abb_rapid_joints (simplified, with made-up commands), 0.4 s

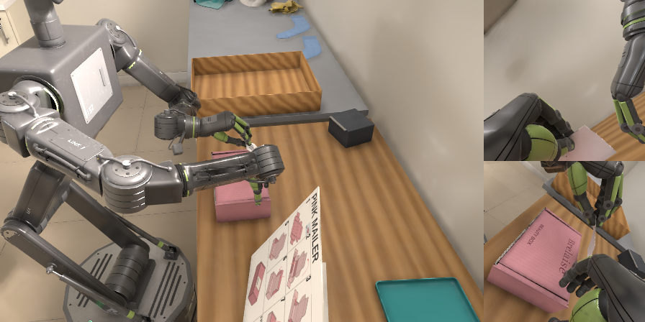R joints 80 26 -89 61 121 -70 -76, 543 -84 902, -1 2 -100, -21 98 2, 44, tips 15 18 124, 21 77 126, 4 76 125, -13 77 122, -27 79 109. L joints 39 13 -70 116 -42 -102 68, 493 38 977, 68 20 -71, -69 -17 -71, 0, tips 15 -43 125, 22 -53 126, 4 -53 125, -12 -47 121, -27 -50 109. Torso joints 428. Base. Camera 661 -858 1639, -15 77 -62, 98 17 -3
T_ROB_R: MoveAbsJ [80.2,25.6,-89.3,60.7,121.2,-69.9,-75.7], v10, fine, tool0;
T_ROB_R: g_MoveTo 43.8;
T_ROB_R: Set_thumb [14.6,17.8,124.3];
T_ROB_R: Set_index [21.0,76.7,125.7];
T_ROB_R: Set_middle [4.2,76.4,125.3];
T_ROB_R: Set_ring [-12.5,76.8,121.6];
T_ROB_R: Set_little [-27.1,78.7,109.3];
T_ROB_L: MoveAbsJ [38.8,12.8,-70.1,115.8,-41.9,-101.7,67.9], v10, fine, tool0;
T_ROB_L: g_MoveTo 0.0;
T_ROB_L: Set_thumb [14.8,-42.6,124.7];
T_ROB_L: Set_index [21.5,-53.3,125.7];
T_ROB_L: Set_middle [3.6,-52.9,125.2];
T_ROB_L: Set_ring [-11.8,-47.4,120.7];
T_ROB_L: Set_little [-27.1,-49.6,109.4];
Set_torso [427.6];
Set_base [0.0,0.0,0.0];

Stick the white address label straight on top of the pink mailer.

T_ROB_R: MoveAbsJ [80.1,25.5,-89.3,60.5,121.2,-69.9,-75.7], v10, fine, tool0;
T_ROB_R: g_MoveTo 44.2;
T_ROB_R: Set_thumb [14.7,17.7,124.3];
T_ROB_R: Set_index [21.1,76.8,125.7];
T_ROB_R: Set_middle [4.2,77.1,124.9];
T_ROB_R: Set_ring [-12.5,76.9,121.6];
T_ROB_R: Set_little [-27.2,78.8,109.3];
T_ROB_L: MoveAbsJ [37.1,9.9,-70.8,115.7,-44.6,-102.5,66.3], v60, fine, tool0;
T_ROB_L: Set_thumb [15.1,-55.8,119.8];
T_ROB_L: Set_index [20.5,-44.1,122.7];
T_ROB_L: Set_middle [4.2,-46.4,121.8];
T_ROB_L: Set_ring [-11.8,-47.2,120.6];
T_ROB_L: Set_little [-27.2,-49.6,109.4];
Set_base [-0.1,0.0,0.0];
